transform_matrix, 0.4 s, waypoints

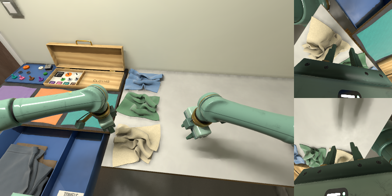R 424 -125 914, 11 16 -98, -92 -35 -17, 44. L 408 209 915, 9 -3 -100, 81 59 5, 41. Base. Head 7 49. Camera 117 9 1458, 65 8 -75, 12 -99 0
right matrix: 0.374 -0.920 0.113 0.424 -0.921 -0.354 0.164 -0.125 -0.111 -0.166 -0.980 0.914; gripper: 0.044
left matrix: -0.582 0.808 0.088 0.408 0.810 0.586 -0.028 0.209 -0.074 0.054 -0.996 0.915; gripper: 0.041
base: 0.000 0.000 0.000
head: 0.120 0.851

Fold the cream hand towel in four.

right matrix: -0.041 -0.986 0.163 0.441 -0.984 0.068 0.167 -0.090 -0.175 -0.154 -0.972 0.908
left matrix: -0.743 0.655 0.137 0.423 0.657 0.753 -0.034 0.201 -0.125 0.065 -0.990 0.909
